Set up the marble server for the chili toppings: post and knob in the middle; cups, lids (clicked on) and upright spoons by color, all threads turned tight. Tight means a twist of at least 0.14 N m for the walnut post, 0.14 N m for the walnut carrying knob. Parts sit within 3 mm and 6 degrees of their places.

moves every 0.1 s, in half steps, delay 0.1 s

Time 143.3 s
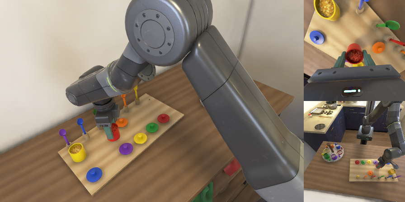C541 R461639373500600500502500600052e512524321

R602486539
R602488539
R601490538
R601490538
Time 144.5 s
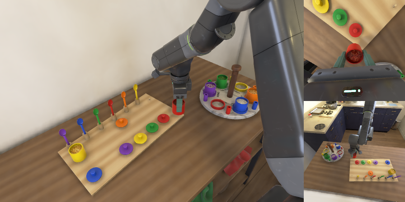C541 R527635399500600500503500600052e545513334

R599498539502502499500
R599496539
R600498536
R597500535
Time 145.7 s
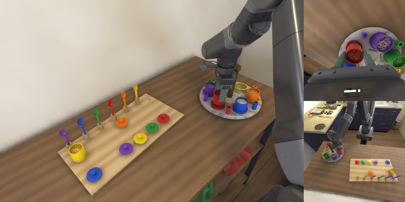C541 R572641417500600500504500600052e566519350

hold
R499498498
R496498498
R495498496
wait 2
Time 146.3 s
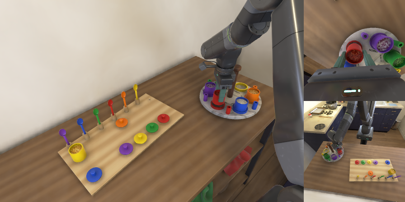C541 R571642416500600500504500600052e565519350

hold
R499500498
R501504497
R501508497
R501510497
R499510498
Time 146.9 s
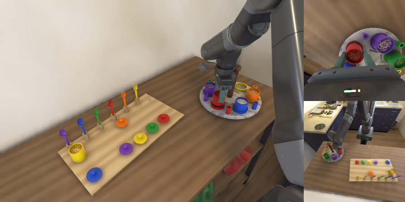C541 R571643416500600500504500600052e565519350

R499508498
R499508496
R499508496
R499508498
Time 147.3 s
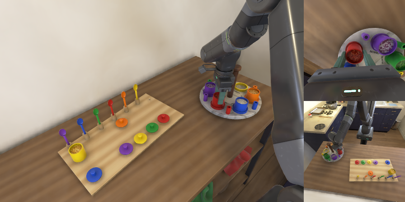C541 R571645416500600500504500600052e565520351

hold
R501502497500500500510
hold
hold
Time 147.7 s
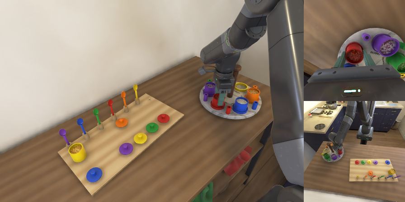C541 R571647416500600500504500600052e565521352

hold
hold
R499498498
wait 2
R499482498
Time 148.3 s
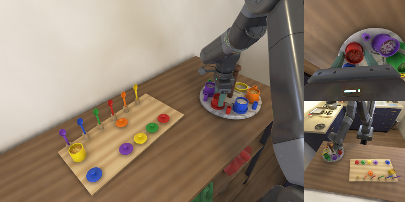C541 R571647416500600500504500600062e565521352

R497464495
R483448490
R464442483500500500503
R440456473
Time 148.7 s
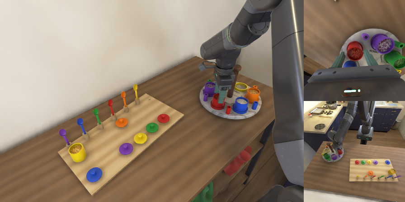C541 R570640416500600500504500600062e565518348

R420474465
R408488461
R403496457
R400498457
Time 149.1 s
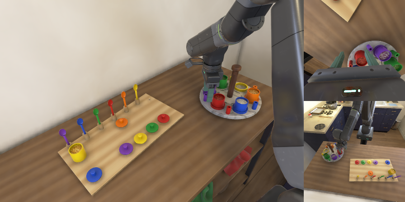C541 R554634409500600500504500600065e558513340

R400500457
R400500457
R400498457
R400498457500498500500
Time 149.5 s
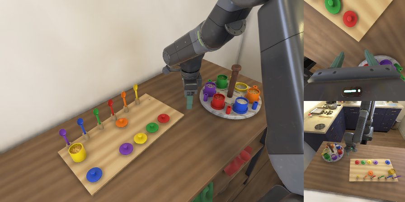C541 R531634400500600500504500600065e548512334

R403498457
R403500457
R401498459
R401498459
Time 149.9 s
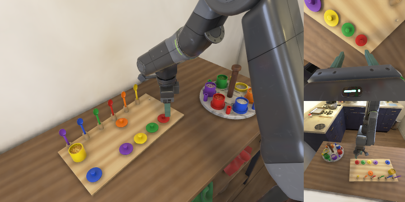C541 R510634391501600500503500600065e537512329

R401500459
R401500459
R400498457499498503500
R403498457
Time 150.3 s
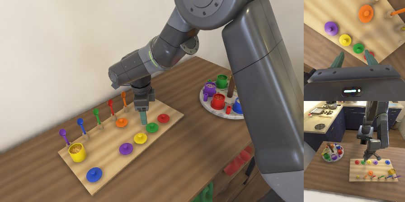C541 R487634382501600500503500600065e527515324

R403498457
R403500457
R403498457
R403498457
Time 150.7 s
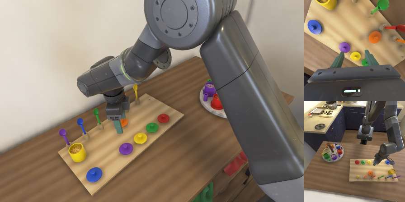C541 R465634373500600500503500600065e517520319

R401498459
R402500460
R404502459500498500500
R412508461
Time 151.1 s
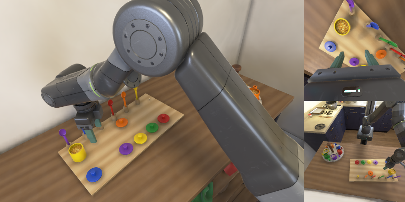C541 R443634364500600500503500600065e505527315

R424518467
R451526478
R478526489
R493516497
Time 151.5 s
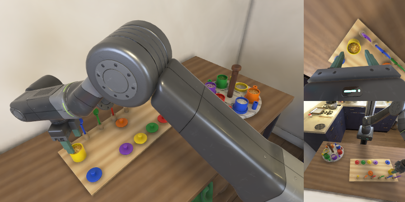C541 R426638357501600500502500600065e495537312

hold
hold
hold
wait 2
R507496500
